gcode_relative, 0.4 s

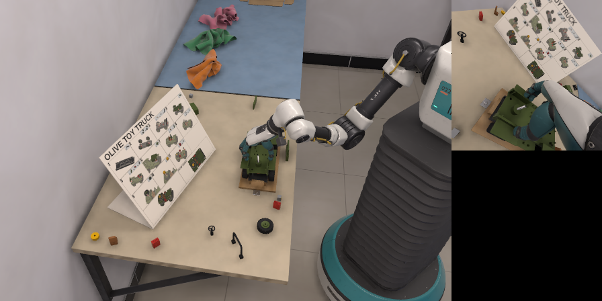R 511 -350 887, -10 1 -100, 70 -71 -8, 66, tips 15 4 124, 24 85 125, 6 85 125, -10 42 56, -22 42 52. Base. Camera 1165 391 1877, -41 -59 -70, -82 58 -1

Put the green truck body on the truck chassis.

G91 G1 X-3.3 Y3.3 Z-4.5 A-2.9 B-2.9 C0.0 S51.0
